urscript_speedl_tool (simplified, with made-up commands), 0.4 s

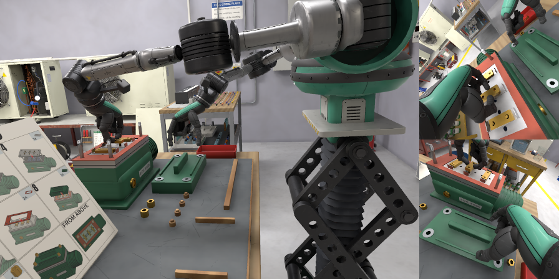R -96 260 918, -4 94 -34, -99 2 16, 52, tips 15 1 124, 15 93 125, 6 43 74, -10 40 66, -21 39 60. L -287 221 819, -4 100 1, -15 0 -99, 6, tips 18 -32 107, 18 -60 109, 7 -45 62, -10 -43 56, -22 -42 51. Base. Camera 374, -2 27 96, 100 6 0

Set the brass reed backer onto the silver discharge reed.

right: speedl(in_tool([0.000, 0.000, 0.000, 0.00, 0.00, 0.00]), a=5)
right: rq_move(116)
right: set_thumb([0.000, 0.000, 0.000])
right: set_index([0.000, 0.000, 0.000])
right: set_middle([0.000, 0.000, 0.000])
right: set_ring([0.000, 0.000, 0.000])
right: set_little([0.000, 0.000, 0.000])
left: speedl(in_tool([0.001, -0.001, 0.025, 0.00, 0.00, 0.00]), a=5)
left: rq_move(255)
left: set_thumb([0.000, 0.000, 0.000])
left: set_index([0.000, 0.000, 0.000])
left: set_middle([0.000, 0.000, 0.000])
left: set_ring([0.000, 0.000, 0.000])
left: set_little([0.000, 0.000, 0.000])
set_base([0.000, 0.000, 0.000])
